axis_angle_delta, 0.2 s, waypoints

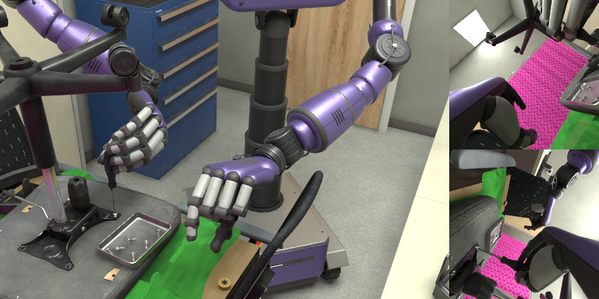R 534 -649 910, 60 -77 -20, 80 60 7, 26, tips 25 56 218, 37 107 219, 7 109 219, -21 102 213, -48 106 191. L 811 -475 846, 55 -51 -66, -27 64 -72, 45, tips 27 -33 218, 27 -132 220, 11 -76 130, -17 -70 116, -37 -68 104. Camera 1647 -705 1605, -81 26 -52, 29 96 2

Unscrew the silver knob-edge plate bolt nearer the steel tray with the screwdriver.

right position: 0.0 -0.5 -0.2; rotation: 0.03 0.03 1.00 12.4; gripper: 1.1; thumb: 0.3 2.8 -0.9; index: -0.1 -1.8 -0.6; middle: 0.0 -1.0 -0.3; little: -0.1 0.0 0.0
left position: 0.0 0.0 -0.1; rotation: 0.19 0.75 0.63 0.3; thumb: 0.0 0.0 0.0; index: 0.0 0.0 0.0; middle: 0.0 0.0 0.0; ring: 0.0 -0.1 0.0; little: 0.0 -0.1 -0.1
